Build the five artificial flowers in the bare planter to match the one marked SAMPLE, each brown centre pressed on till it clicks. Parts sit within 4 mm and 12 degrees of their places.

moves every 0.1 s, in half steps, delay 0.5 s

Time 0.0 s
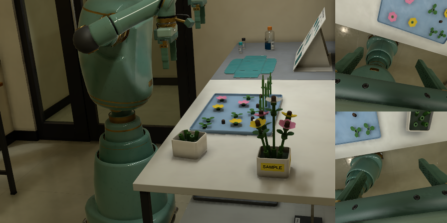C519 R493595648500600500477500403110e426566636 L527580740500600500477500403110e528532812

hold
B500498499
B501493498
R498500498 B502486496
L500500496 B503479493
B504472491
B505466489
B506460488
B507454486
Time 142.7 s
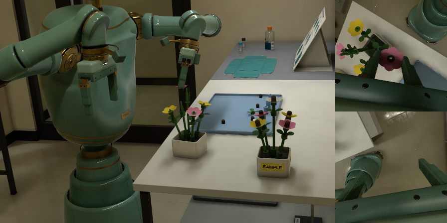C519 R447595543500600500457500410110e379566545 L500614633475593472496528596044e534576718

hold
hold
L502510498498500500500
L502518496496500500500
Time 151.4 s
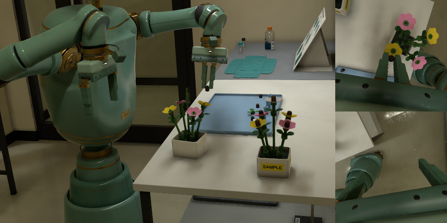C519 R447595543500600500457500410110e379566545 L520609612485595473403491522012e529562699

L483558494500492500500e502520496
L493556513
L497540514
L497524508
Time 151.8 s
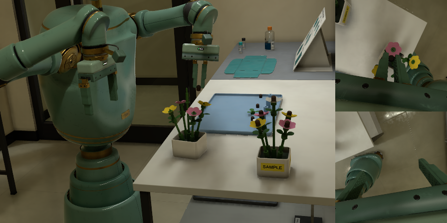C519 R447595543500600500457500410110e379566545 L513605596487596476401489510012e519558683

hold
hold
L500500502
hold
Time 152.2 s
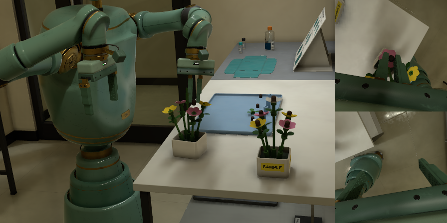C519 R447595544500600500457500410110e379566545 L510615594488596476401489505012e517562679

hold
L498508504502500500500
L501516506502500498500
L498516504
L498512504
L498510504
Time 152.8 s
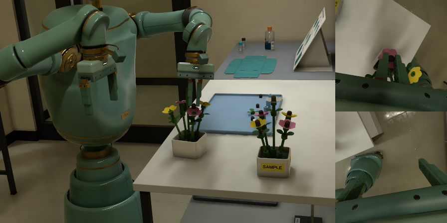C519 R447595543500600500457500410110e379566545 L510618595488596477401489505012e518563680

L498508504
hold
hold
hold
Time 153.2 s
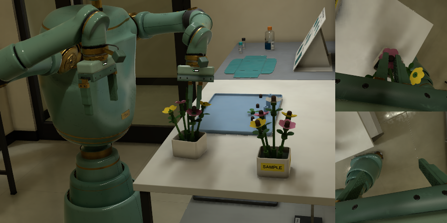C519 R447595543500600500457500410110e379566545 L510620595488597477401489505012e518564680

L500504502
L498510502
L498514502
L498518502
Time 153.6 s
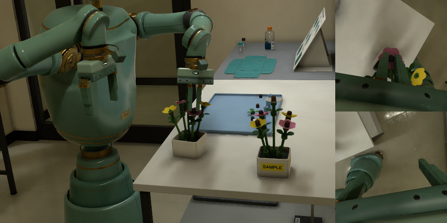C519 R447595543500600500457500410110e379566545 L510622596488597477401489505012e519565680

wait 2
L500508502
L500500502
L500494502
L500490500502500500500
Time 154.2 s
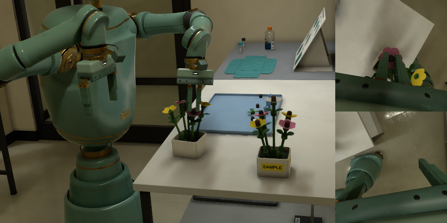C519 R447595544500600500457500410110e379566545 L509623596489596476401489505012e519566681

hold
hold
hold
L500502502
L500504502
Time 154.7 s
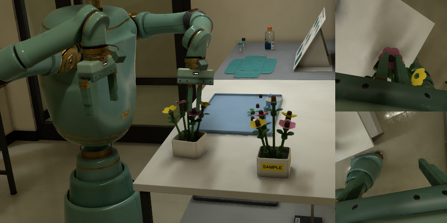C519 R447595543500600500457500410110e379566545 L510622596488597478401489505012e519566680

L498506502
L498504502500500500510
L500502502500500500508
hold
hold
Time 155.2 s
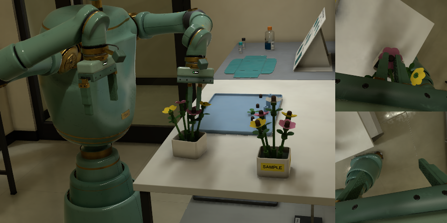C519 R447595543500600500457500410110e379566545 L510622596488597478401489505012e518565680

hold
hold
L500492498
L502480496
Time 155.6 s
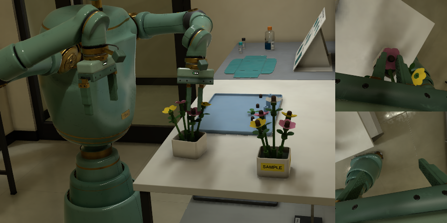C519 R447595543500600500457500410110e379566545 L510622596489597478401489505021e519565680

L508464499500498500500
L519456508498496498500
L537464533498492498500
L552482557498488498510
L563500576498486498500
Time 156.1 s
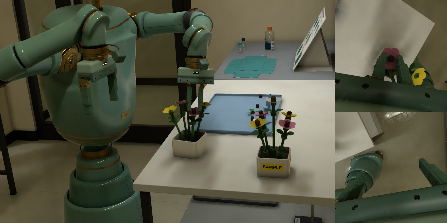C519 R447595543500600500457500410110e379566545 L510620595488597478401489505020e518565680

L566514586498484498500e545496592
L565524588498482498500
L563528588498480496500
L561536589498480496500
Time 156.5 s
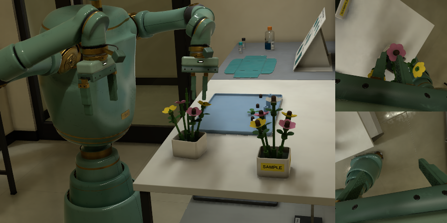C519 R447595543500600500457500410110e379566545 L516614600490597476400490501020e520561683

L561538589498480496500
L560540587498478496500
L561542589498478496500
L556546585498480496500
